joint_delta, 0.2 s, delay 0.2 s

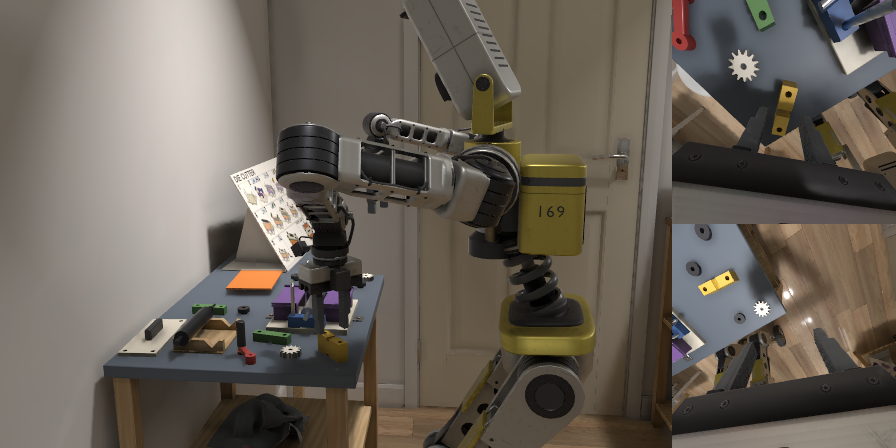R joints 66 84 -51 118 -85 105 43, 340 -380 187, 0 0 -100, -17 -99 0, 75. L joints 112 41 -127 130 -92 63 41, 319 152 62, 0 0 -100, -68 -73 0, 42. Torso joints 374. Base. Camera -12 1292 511, 26 -94 -21, -96 -26 -2

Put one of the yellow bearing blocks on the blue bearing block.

R501500501500501502500500 L442500504486444496515500 T499 B500500500
